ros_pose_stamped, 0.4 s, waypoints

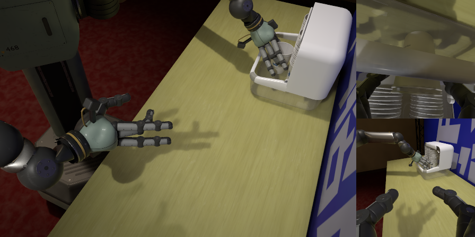R 549 227 271, -49 86 -14, 87 50 0, 54, tips 0 -37 145, 23 103 129, 0 35 147, -23 103 129. L 299 799 75, 35 60 -72, -87 50 0, 80, tips 0 50 145, 23 -102 130, 0 -47 146, -23 -101 130. Camera 1015 163 781, -61 21 -77, 34 94 -1
right_pose: {position: {x: 0.5494, y: 0.2267, z: 0.2709}, orientation: {x: -0.378, y: -0.655, z: -0.328, w: 0.566}}
right_gripper: {position: 0.0543}
right_thumb: {thumb_x: 0.0000, thumb_y: -0.0371, thumb_z: 0.1449}
right_index: {index_x: 0.0230, index_y: 0.1031, index_z: 0.1286}
right_middle: {middle_x: 0.0000, middle_y: 0.0349, middle_z: 0.1467}
right_ring: {ring_x: -0.0230, ring_y: 0.1031, ring_z: 0.1286}
left_pose: {position: {x: 0.2987, y: 0.7987, z: 0.0750}, orientation: {x: -0.464, y: 0.802, z: 0.186, w: 0.326}}
left_gripper: {position: 0.0795}
left_thumb: {thumb_x: 0.0000, thumb_y: 0.0501, thumb_z: 0.1447}
left_index: {index_x: 0.0230, index_y: -0.1017, index_z: 0.1299}
left_middle: {middle_x: 0.0000, middle_y: -0.0471, middle_z: 0.1464}
left_ring: {ring_x: -0.0230, ring_y: -0.1010, ring_z: 0.1304}

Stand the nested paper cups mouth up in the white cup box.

right_pose: {position: {x: 0.5493, y: 0.2269, z: 0.2708}, orientation: {x: -0.379, y: -0.650, z: -0.332, w: 0.569}}
right_gripper: {position: 0.0531}
right_thumb: {thumb_x: 0.0000, thumb_y: -0.0369, thumb_z: 0.1451}
right_index: {index_x: 0.0230, index_y: 0.1025, index_z: 0.1289}
right_middle: {middle_x: 0.0000, middle_y: 0.0349, middle_z: 0.1474}
right_ring: {ring_x: -0.0230, ring_y: 0.1025, ring_z: 0.1289}
left_pose: {position: {x: 0.2925, y: 0.7890, z: 0.0902}, orientation: {x: -0.464, y: 0.802, z: 0.186, w: 0.326}}
left_gripper: {position: 0.0797}
left_thumb: {thumb_x: 0.0000, thumb_y: 0.0493, thumb_z: 0.1446}
left_index: {index_x: 0.0230, index_y: -0.1017, index_z: 0.1298}
left_middle: {middle_x: 0.0000, middle_y: -0.0474, middle_z: 0.1463}
left_ring: {ring_x: -0.0230, ring_y: -0.1024, ring_z: 0.1295}
